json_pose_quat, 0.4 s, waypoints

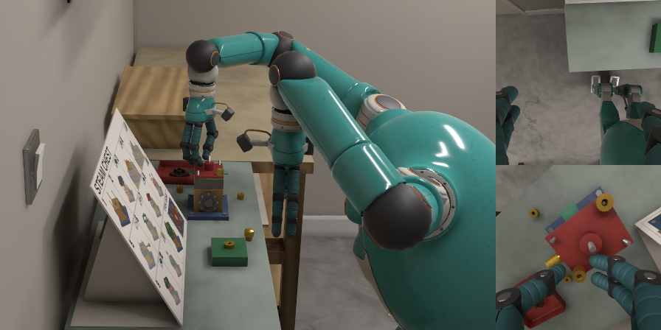R 499 -182 118, 0 -1 -100, 46 89 -1, 26, tips 0 -23 146, 12 20 146, -12 21 146. L 316 309 220, 0 -1 -100, 0 -100 1, 126, tips 0 75 145, 12 -74 147, -12 -74 147. Camera 350 1574 792, 2 -93 -36, -100 -4 4
{"right": {"position": [0.499, -0.182, 0.118], "rotation": [0.001, -0.235, -0.972, 0.004], "gripper": 0.026, "thumb": [0.000, -0.023, 0.146], "index": [0.012, 0.020, 0.146], "middle": [-0.012, 0.021, 0.146]}, "left": {"position": [0.316, 0.309, 0.220], "rotation": [0.003, 1.000, 0.000, 0.001], "gripper": 0.126, "thumb": [0.000, 0.075, 0.145], "index": [0.012, -0.074, 0.147], "middle": [-0.012, -0.074, 0.147]}}

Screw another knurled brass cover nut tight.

{"right": {"position": [0.499, -0.181, 0.118], "rotation": [0.002, -0.237, -0.972, 0.004], "gripper": 0.016, "thumb": [0.000, -0.016, 0.145], "index": [0.012, 0.016, 0.146], "middle": [-0.012, 0.017, 0.146]}, "left": {"position": [0.316, 0.310, 0.220]}}
